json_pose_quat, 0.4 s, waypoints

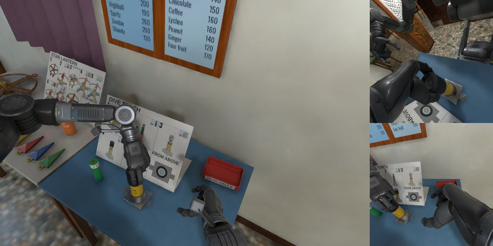R 440 -177 233, 6 70 -71, 100 -8 0, 41, tips 15 8 124, 15 85 126, 6 43 74, -10 40 66, -21 39 59. L 460 49 165, 0 1 -100, 59 81 1, 51, tips 15 -14 124, 24 -79 125, 6 -80 125, -10 -41 58, -21 -40 53. Base. Camera 149 -278 819, 67 32 -67, 49 -87 7
{"right": {"position": [0.440, -0.177, 0.233], "rotation": [0.258, -0.680, -0.626, -0.282], "gripper": 0.041, "thumb": [0.015, 0.008, 0.124], "index": [0.015, 0.085, 0.126], "middle": [0.006, 0.043, 0.074], "ring": [-0.010, 0.040, 0.066], "little": [-0.021, 0.039, 0.059]}, "left": {"position": [0.460, 0.049, 0.165], "rotation": [0.003, -0.308, -0.951, -0.005], "gripper": 0.051, "thumb": [0.015, -0.014, 0.124], "index": [0.024, -0.079, 0.125], "middle": [0.006, -0.080, 0.125], "ring": [-0.010, -0.041, 0.058], "little": [-0.021, -0.040, 0.053]}, "base": [0.000, 0.000, 0.000]}

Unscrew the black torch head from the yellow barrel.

{"right": {"thumb": [0.015, 0.008, 0.125], "little": [-0.021, 0.039, 0.060]}, "left": {"rotation": [0.000, 0.102, -0.995, -0.001], "gripper": 0.036, "thumb": [0.016, -0.036, 0.120], "index": [0.023, -0.068, 0.124], "middle": [0.006, -0.068, 0.122], "ring": [-0.010, -0.041, 0.056], "little": [-0.021, -0.041, 0.051]}}
